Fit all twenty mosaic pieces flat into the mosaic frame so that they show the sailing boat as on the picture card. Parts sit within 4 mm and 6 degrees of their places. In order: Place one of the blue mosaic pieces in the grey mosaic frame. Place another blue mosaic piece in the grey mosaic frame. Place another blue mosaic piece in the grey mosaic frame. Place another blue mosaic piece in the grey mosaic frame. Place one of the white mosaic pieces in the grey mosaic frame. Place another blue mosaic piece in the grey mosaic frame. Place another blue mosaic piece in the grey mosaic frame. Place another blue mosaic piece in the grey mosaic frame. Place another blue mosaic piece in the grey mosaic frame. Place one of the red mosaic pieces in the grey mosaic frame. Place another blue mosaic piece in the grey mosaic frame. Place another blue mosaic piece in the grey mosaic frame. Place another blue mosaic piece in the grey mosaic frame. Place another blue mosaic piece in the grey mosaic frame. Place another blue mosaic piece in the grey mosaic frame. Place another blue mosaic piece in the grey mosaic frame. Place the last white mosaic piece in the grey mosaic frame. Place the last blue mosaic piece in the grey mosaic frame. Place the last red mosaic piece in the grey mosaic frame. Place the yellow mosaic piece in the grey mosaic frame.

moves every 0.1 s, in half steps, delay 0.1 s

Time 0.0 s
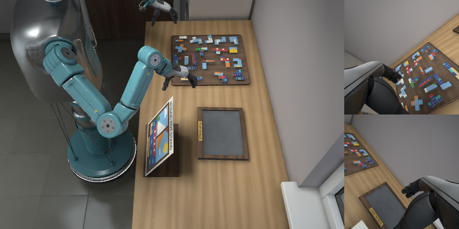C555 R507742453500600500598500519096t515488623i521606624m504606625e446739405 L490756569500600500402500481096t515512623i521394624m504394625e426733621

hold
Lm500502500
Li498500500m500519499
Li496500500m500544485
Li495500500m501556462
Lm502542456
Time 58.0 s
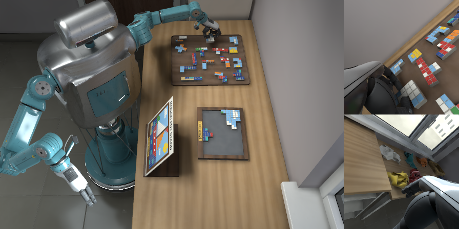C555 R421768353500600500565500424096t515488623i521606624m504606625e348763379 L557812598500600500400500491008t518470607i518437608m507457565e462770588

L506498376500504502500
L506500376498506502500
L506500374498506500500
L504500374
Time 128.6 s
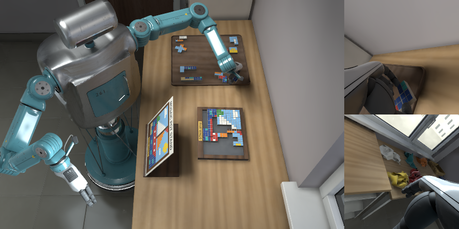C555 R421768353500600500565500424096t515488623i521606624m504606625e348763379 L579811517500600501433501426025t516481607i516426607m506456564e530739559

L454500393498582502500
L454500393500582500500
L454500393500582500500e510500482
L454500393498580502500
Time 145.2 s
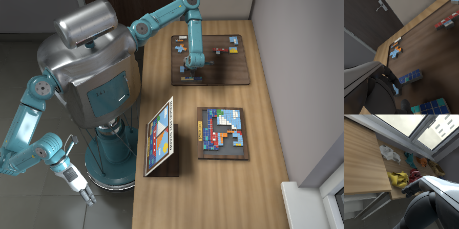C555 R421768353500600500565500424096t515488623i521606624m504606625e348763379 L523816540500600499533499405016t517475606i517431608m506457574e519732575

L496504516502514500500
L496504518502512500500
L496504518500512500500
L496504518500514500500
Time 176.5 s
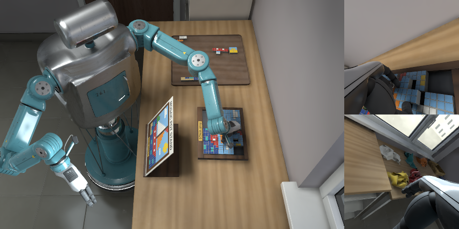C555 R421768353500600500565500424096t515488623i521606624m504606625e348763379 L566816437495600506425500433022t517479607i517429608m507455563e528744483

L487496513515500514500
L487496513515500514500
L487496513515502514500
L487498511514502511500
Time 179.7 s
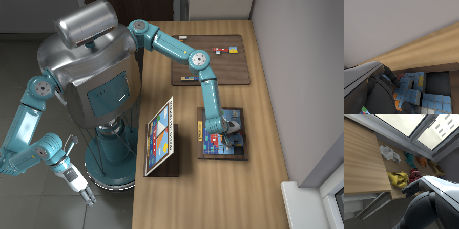C555 R421768353500600500565500424096t515488623i521606624m504606625e348763379 L567817436502600499425501434022t516479607i517429608m507455563e529744485

L500506502
L500508500
L500508500
hold
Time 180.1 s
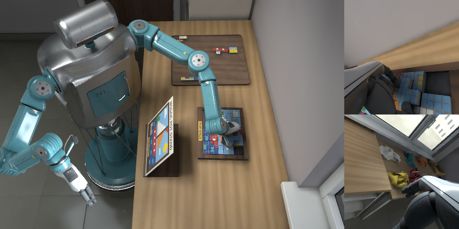C555 R421768353500600500565500424096t515488623i521606624m504606625e348763379 L567819436502600499426501433022t516479607i517429608m507455563e529745485

hold
hold
L500502498
L500506498500500498500
hold
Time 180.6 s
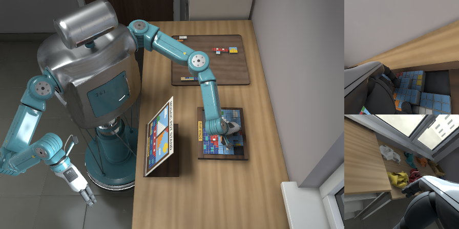C555 R421768353500600500565500424096t515488623i521606624m504606625e348763379 L568819436503600499426502433022t516479607i517429608m507455563e529745484

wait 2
L498500500t501495498i501506498
L498502500t501500500i500501500
Lt500501500i500499500
Lt499502500i500498500
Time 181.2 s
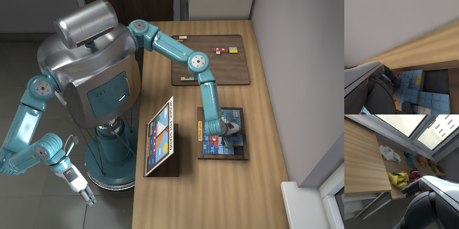C555 R421768353500600500565500424096t515488623i521606624m504606625e348763379 L567820436503600499426502433022t517479607i517429608m507455563e529745484

Lt499503500i500497500
Lt498504500
Lt498508503i499494501m500501504
Lt499508503m500501506
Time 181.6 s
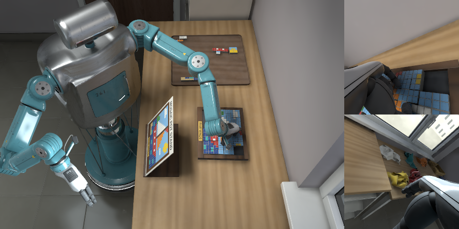C555 R421768353500600500565500424096t515488623i521606624m504606625e348763379 L567820436503600499426502433026t515482607i517426608m507455563e529745484

Lt500507503m500500506
Lt500506502i499498500m500500506
L498504498t501505502m500500505
L498502498m500501504
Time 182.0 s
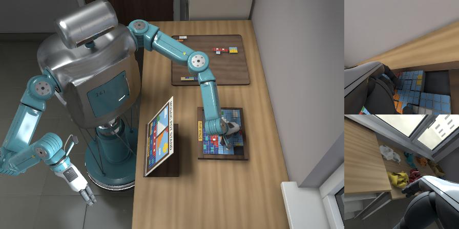C555 R421768353500600500565500424096t515488623i521606624m504606625e348763379 L568819436503600499426502433033t514486608i516421609m507456571e529745484

L498496500
L498484500
L498478508500504500500m500500501
L495480523500512500500t500497499
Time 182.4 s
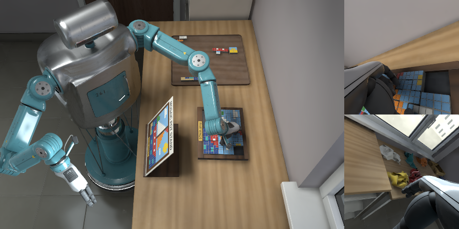C555 R421768353500600500565500424096t515488623i521606624m504606625e348763379 L567817435503600499425502434036t515490610i516421609m507457573e530743486

L486488552502522502500t500496498
L477494583502534502500e544468604
L470496606502540502500t500498499
L465498619501544504500
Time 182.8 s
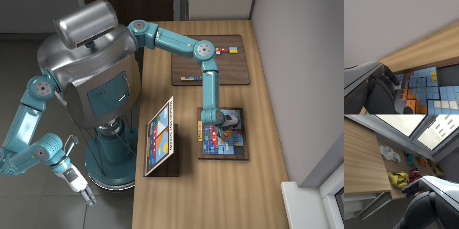C555 R421768353500600500565500424096t515488623i521606624m504606625e348763379 L564815449502600500414502449032t515486608i516421609m507457574e538737507

L461500625503546505500
L461502628502546502500e497486659
L461502628502546502500
L457502626502546502500
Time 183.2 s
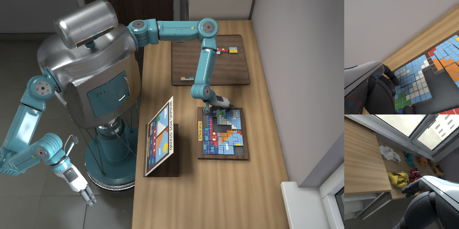C555 R421768353500600500565500424096t515488623i521606624m504606625e348763379 L556815475501600500402501480032t515485608i516421609m507457574e538735540

L459500626500544502500
L461500628500544502500
L461502628502544500500e363506670
Re498496502 L461502628500546500500e343486643
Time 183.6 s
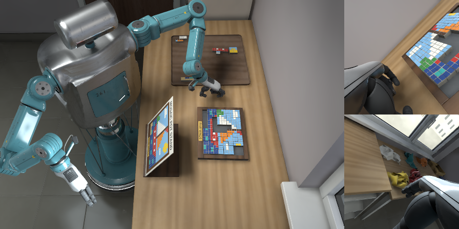C555 R421768353500600500565500424096t515488623i521606624m504606625e348763379 L547815502500600500401500513032t515485608i516421609m507457574e516738577

L461502628500546502500e335460612
L462500631500544500500
L463500627500544500500
L463500629500546500500
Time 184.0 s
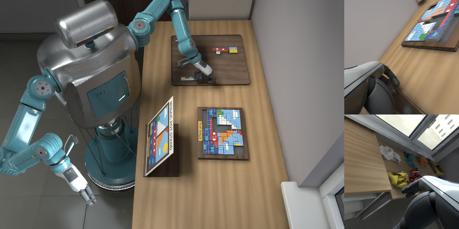C555 R421768353500600500565500424096t515488623i521606624m504606625e347763379 L539815529500600500411500545032t515485608i516421609m507457574e485725595

L465500627500546500500
L465498625500546500500
L463500625500546500500
L461500627498546502500
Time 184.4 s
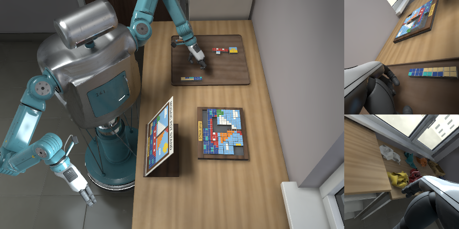C555 R421768353500600500565500424096t515488623i521606624m504606625e347763379 L531815556501600501431500572032t515485608i516421609m507457574e481706591

L459500626500546502500
L460500624500546502500
L461504625500544502500
L463508625500544502500e513550515
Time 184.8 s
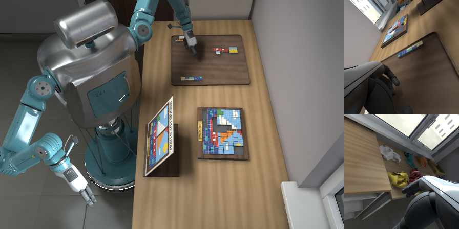C555 R421768353500600500565500424096t515488623i521606624m504606625e347763379 L523814583501600500458500591032t515485608i516421609m507457574e484707591

L465516619500544502500e513566517
L468522606500544502500e515578516
L475524583502538500500e509576514
L485520556502526500500e498560510
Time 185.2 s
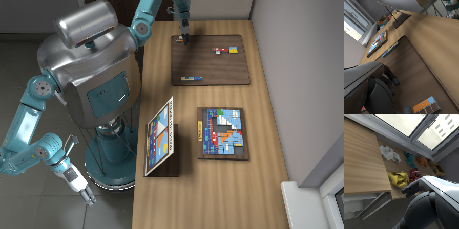C555 R421768353500600500565500424096t515488623i521606624m504606625e347763379 L515817607500600499489501599032t515485608i516421609m507457574e486722594

L491514531502514500500e494542509
L497508512
hold
hold
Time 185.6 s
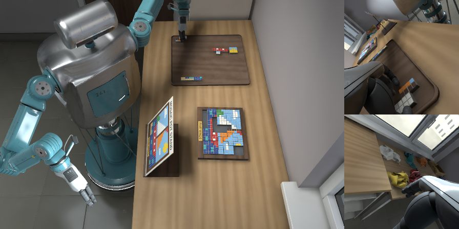C555 R421768353500600500565500424096t515488623i521606624m504606625e348763379 L513820613500600500498500600032t515485608i516421609m507457574e485727595

hold
L500506498
L501510496e495510503
L501512496e492516506
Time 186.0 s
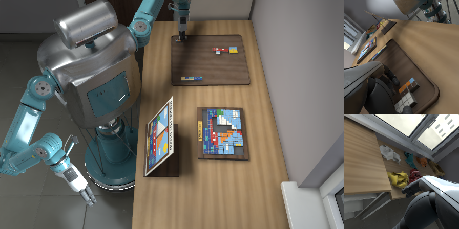C555 R421768353500600500565500424096t515488623i521606624m504606625e348763379 L513820613500600500498500600032t515485608i516421609m507457574e484728595

L500512498e493514505
L499508494e493504503
L501504486e491496502
L500500482e487496505
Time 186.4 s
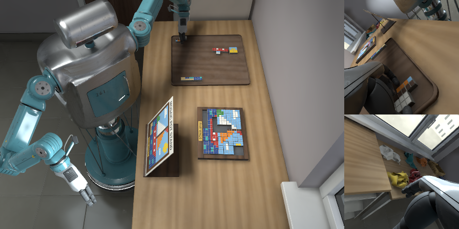C555 R421768353500600500565500424096t515488623i521606624m504606625e347763379 L514823612500600500498500600032t515485608i516421609m507457574e483729596

L500502484e487496503
Le491500502
L501502496
L500502500
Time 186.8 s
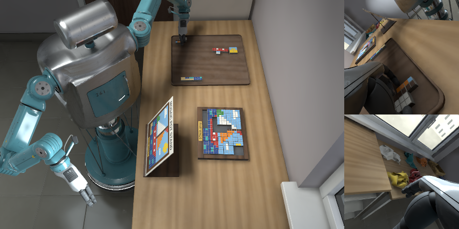C555 R421768353500600500565500424096t515488623i521606624m504606625e348763379 L514823609500600501498499600032t515485608i516421609m507457574e480729596

L499502504
hold
hold
hold
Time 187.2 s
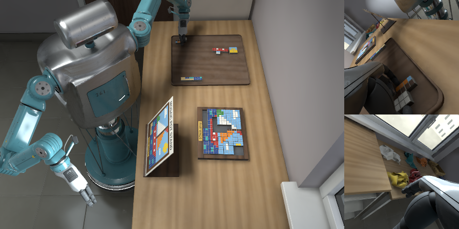C555 R421768353500600500565500424096t515488623i521606624m504606625e348763379 L514823610500600500498500600032t515485608i516421609m507457574e481729596

Lt501495498i501505499
hold
hold
Lt500499499i500501499
Lt500497499i500504498m500500499
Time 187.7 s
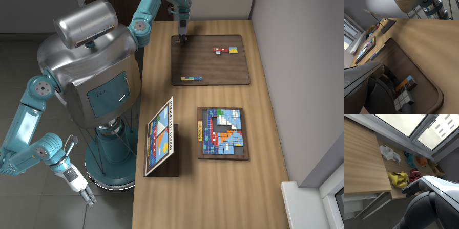C555 R421768353500600500565500424096t515488623i521606624m504606625e348763379 L514823610500600500498500600027t516482607i516424608m507457574e481729596

Lt500493498i501508497m500500497
Lt501490498i502510497
Li501509498m500500497
L500486500m500500497
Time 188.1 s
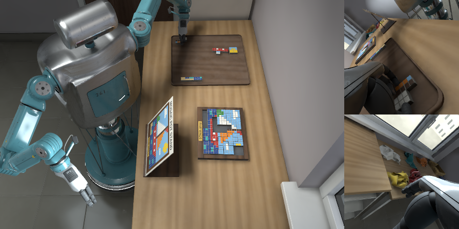C555 R421768353500600500565500424096t515488623i521606624m504606625e348763379 L514823610500600500498500600025t516481606i517425607m507457571e481729596

L500460500m500500497
L504448493m500500497
L513454478m500500497
L529470453498502500500
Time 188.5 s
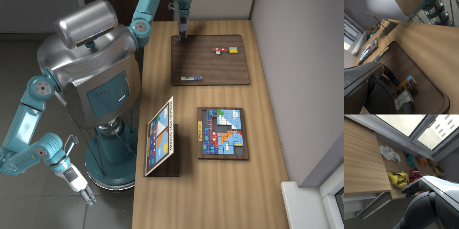C555 R421768353500600500565500424096t515488623i521606624m504606625e348763379 L515814608500600501498499600025t517481606i516425607m507457567e480721595

L545480426m500500497
L555488402
L560494390500502500500
L559500384t500491498m500499498
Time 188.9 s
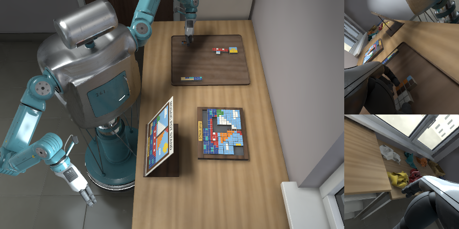C555 R421768353500600500565500424096t515488623i521606624m504606625e348763379 L526812589500600501500499600025t517481606i516425607m507457565e485713592

L558500382e538490484
L556500381e538496484
L554498381498502500500e545500482
L550498380e550502479
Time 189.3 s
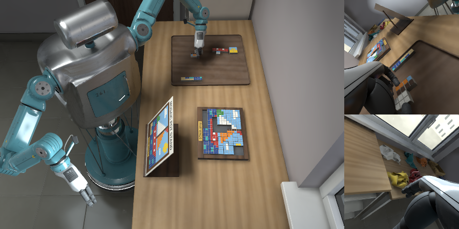C555 R421768353500600500565500424096t515488623i521606624m504606625e348763379 L538812564500600500501500600025t516481606i516425607m507456563e494712588

L548500380e553506475
L544500379e553512473
L542500376500502500500
L539498375
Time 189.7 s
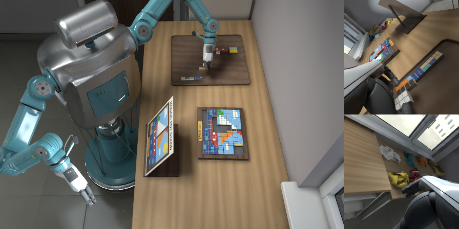C555 R421768353500600500565500424096t515488623i521606624m504606625e348763379 L547812538499600501501499600025t516481606i516425607m507455563e506713582

L537498375
L535498375498502498500
L531500372
L527500371
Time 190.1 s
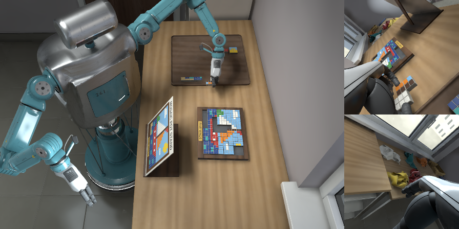C555 R421768353500600500565500424096t515488623i521606624m504606625e348763379 L554812511500600501503499600025t516481606i516425607m507455563e518719573

L525498370
L523496370498500500500
L521496369e534624448
L521500371498500498500
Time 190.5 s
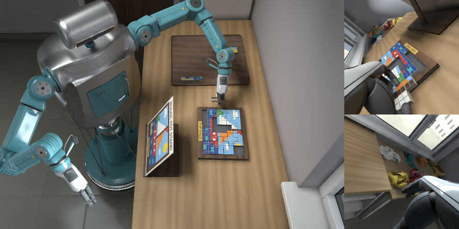C555 R421768353500600500565500424096t515488623i521606624m504606625e348763379 L559812484499600500503500600025t516481606i516426607m507455563e527740564

L517504369
L511512377500502498500
L507516389
L503518413
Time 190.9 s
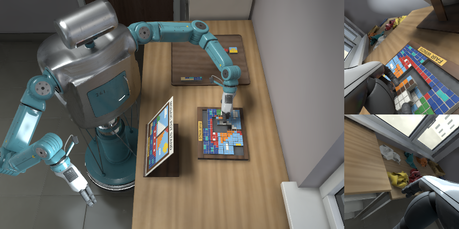C555 R421768353500600500565500424096t515488623i521606624m504606625e348763379 L562814458499600500505500600025t516481606i516425607m507455563e532759544

R500500500 L503514441
L503510470
hold
hold
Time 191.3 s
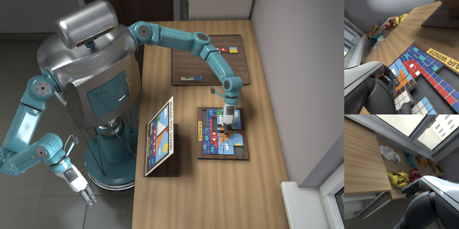C555 R421768353500600500565500424096t515488623i521606624m504606625e348763379 L562816450500600500505500600025t516481606i516425607m507455563e533763536

hold
L500500500
hold
L500502500501496504500
L500506500501494506500
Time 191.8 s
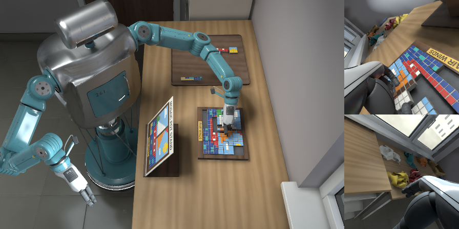C555 R421768353500600500565500424096t515488623i521606624m504606625e348763379 L562816450500600500504500600025t516481606i516425607m507455563e533763536

L500508500501494506500
L500508502
L500508502
L500508500
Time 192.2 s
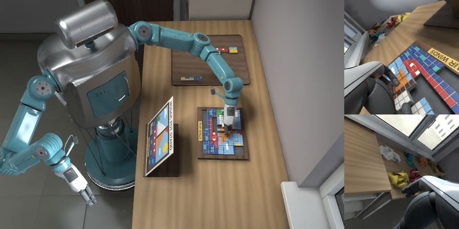C555 R421768353500600500565500424096t515488623i521606624m504606625e348763379 L562818450496600501501499600025t516481606i516425607m507455563e532764536

hold
L500502500
hold
hold
L504502499
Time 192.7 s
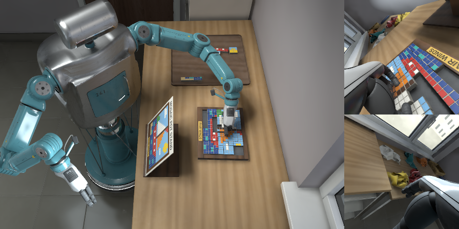C555 R421768353500600500565500424096t515488623i521606624m504606625e348763379 L562819450496600501501499600025t516481606i516425607m507455563e532764536

L506504499
L504504499
hold
hold
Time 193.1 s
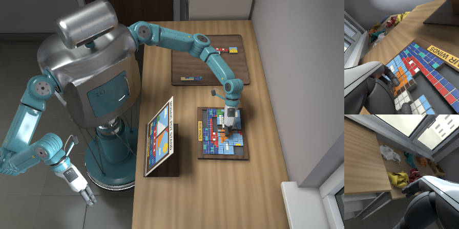C555 R421768353500600500565500424096t515488623i521606624m504606625e348763379 L563820450496600501501499600025t516481606i516425607m507455563e532764535

Lt500493499i501507498
Lt500498500i500503500
L500502500t500501500i500499500
Lt499501500
Lt499502500i500498500
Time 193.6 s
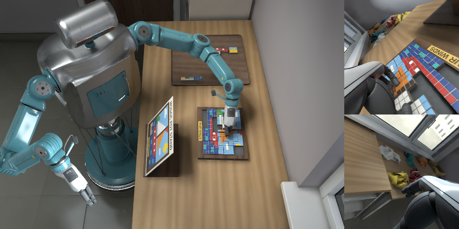C555 R421768353500600500565500424096t515488623i521606624m504606625e348763379 L563820450496600500501500600027t516482607i516424607m507455563e532764535

Lt499503501i500497500
Lt500503502
Li499497501
Lt500503502
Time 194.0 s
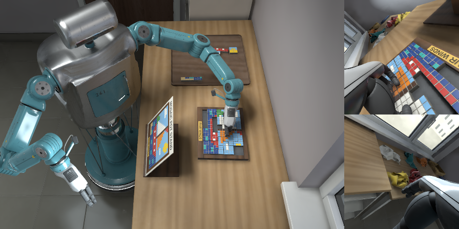C555 R421768353500600500565500424096t515488623i521606624m504606625e348763379 L563820450496600500501500600030t515483608i516422608m507455563e532764535

hold
Li500501500
L500502502t500503501
L500498502
L500486502498500500500
L500476500
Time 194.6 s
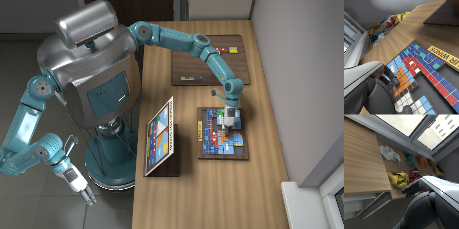C555 R421768353500600500565500424096t515488623i521606624m504606625e348763379 L563819450496600501501499600032t515486609i516422608m507455563e532764535

L500480500t500499499i500499500m500501504
Lm500500506
Lm500500506
Lm500500506
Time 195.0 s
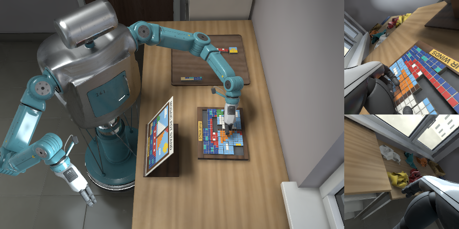C555 R421768353500600500565500424096t515488623i521606624m504606625e348763379 L563816450497600500501500600032t515485608i516421608m507456567e533763536

Lm500501505
L496498507t501495498i501505499m500500504
L491496521t502490498
L482494545t501494499
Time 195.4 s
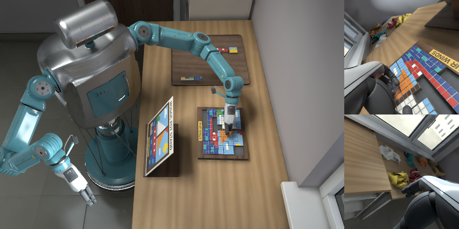C555 R421768353500600500565500424096t515488623i521606624m504606625e348763379 L562816451497600500501500600028t516483607i516423608m507456573e533762538

L469494573500498498500t500497500i500505500
L458498593
L452498604500500498500t500499500i500504501
L451500608500500498500
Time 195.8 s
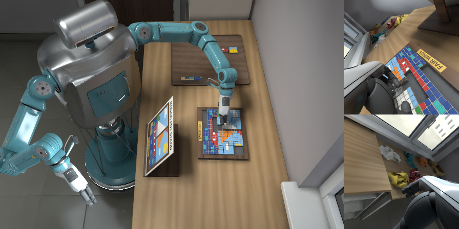C555 R421768353500600500565500424096t515488623i521606624m504606625e348763379 L556815467498600500500500600020t516478607i517429607m507456574e529751557

L451500608500500498500
L451500608t500501499i500501499
L451500608t500498499i500504498m500500499e464382541
L453500608500498500500t500501500i500501500m500500501e457410535
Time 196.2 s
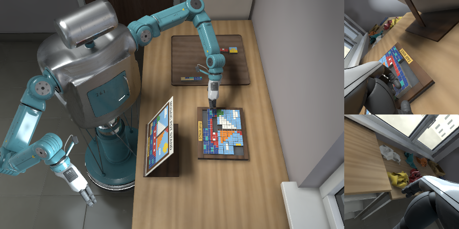C555 R421768353500600500565500424096t515488623i521606624m504606625e348763379 L545815490500600500500500600019t516477606i517431608m507456574e523725570

L453500608t500499500i500502500m500501500e445438545
L452504610i500498501m500500501
L450510610
L452516602
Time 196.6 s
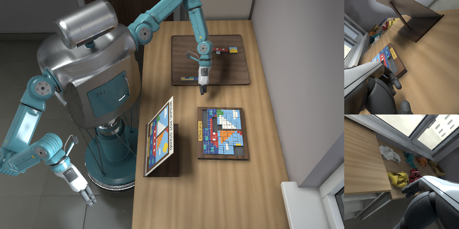C555 R421768353500600500565500424096t515488623i521606624m504606625e348763379 L535815513501600500499500600017t516476606i517432608m507456574e509715581

L457522591502500502500
L467522573
L478518550
L488512528
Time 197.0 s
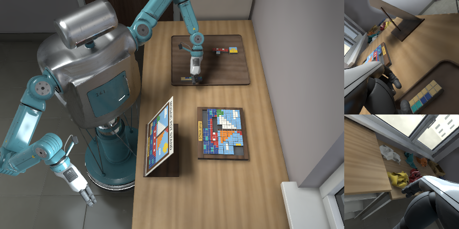C555 R421768353500600500565500424096t515488623i521606624m504606625e348763379 L527819530500600500499500600017t516476606i517431608m507456574e499716588

hold
hold
hold
L500506500
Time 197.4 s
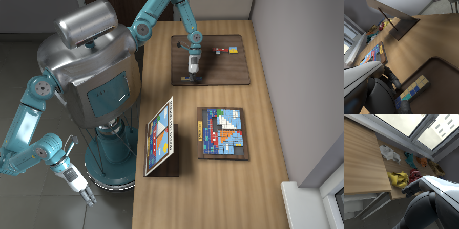C555 R421768353500600500565500424096t515488623i521606624m504606625e348763379 L526820532500600500499500600017t516476606i517431608m507456574e498716588

L500510500e499512504
L502514500
L502516500
L500512500
